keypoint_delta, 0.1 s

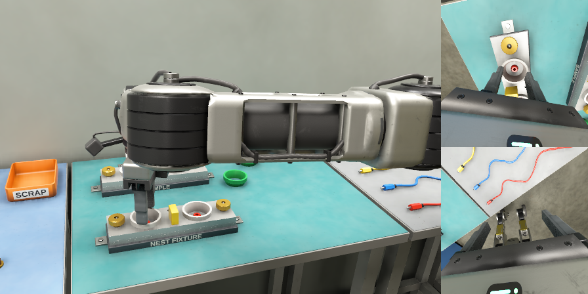R 598 212 774, 0 100 0, 100 0 -6, 110. L -124 431 654, 0 100 0, 7 0 100, 46. Base. Camera 491, 2 41 91, 100 -4 0

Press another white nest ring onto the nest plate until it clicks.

R500500500 L500501500 B500500500
